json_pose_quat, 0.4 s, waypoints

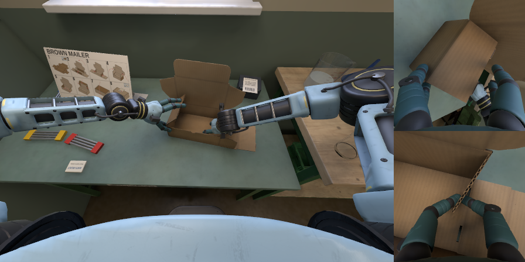R 499 -102 20, 47 0 -88, 3 -100 1, 0, tips 22 -3 130, 19 9 131, -19 68 128, -19 -67 125. L 495 98 121, 38 -65 -66, 41 -52 75, 112, tips 18 66 131, 19 -64 132, -19 -65 132, -19 66 131. Base. Head 0 57. Camera 120 2 585, 54 0 -84, 0 -100 0
{"right": {"position": [0.499, -0.102, 0.020], "rotation": [0.003, 0.970, 0.017, 0.242], "gripper": 0.000, "thumb": [0.022, -0.003, 0.130], "index": [0.019, 0.009, 0.131], "middle": [-0.019, 0.068, 0.128], "ring": [-0.019, -0.067, 0.125]}, "left": {"position": [0.495, 0.098, 0.121], "rotation": [0.403, 0.868, 0.275, 0.089], "gripper": 0.112, "thumb": [0.018, 0.066, 0.131], "index": [0.019, -0.064, 0.132], "middle": [-0.019, -0.065, 0.132], "ring": [-0.019, 0.066, 0.131]}, "base": [0.000, 0.000, 0.000], "head": [-0.001, 0.998]}

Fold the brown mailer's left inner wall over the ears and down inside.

{"right": {"position": [0.498, -0.103, 0.007], "rotation": [-0.008, 0.969, 0.023, 0.246], "thumb": [0.019, 0.020, 0.114], "index": [0.019, -0.030, 0.100], "middle": [-0.019, 0.064, 0.130], "ring": [-0.019, -0.066, 0.125]}, "left": {"position": [0.506, 0.107, 0.115], "rotation": [0.423, 0.835, 0.352, 0.009], "gripper": 0.111, "middle": [-0.019, -0.064, 0.132], "ring": [-0.019, 0.065, 0.131]}, "head": [0.015, 0.998]}
